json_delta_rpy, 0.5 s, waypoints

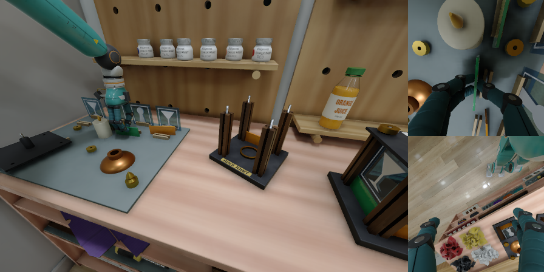R 269 -326 386, 0 0 -100, 0 100 0, 126, tips 0 -75 146, 12 74 147, -12 74 147. L 314 625 45, -7 -5 -100, 82 56 -8, 0, tips 0 8 145, 12 -8 147, -12 -8 146. Base. Head 45 32. Camera 171 63 317, 60 60 -53, 71 -71 0

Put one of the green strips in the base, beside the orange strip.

{"left": {"position": {"x": 21.5, "y": -32.3, "z": 42.4}, "rotation": {"roll": 0.2, "pitch": 0.1, "yaw": 5.3}, "thumb": {"thumb_x": 0.0, "thumb_y": -15.2, "thumb_z": -7.6}, "index": {"index_x": 0.0, "index_y": 11.9, "index_z": -5.5}, "middle": {"middle_x": 0.0, "middle_y": 11.8, "middle_z": -5.5}}, "base": {"forward": -0.1, "left": 0.1, "turn_left": 0.0}, "head": {"pan": -0.1, "tilt": 0.0}}
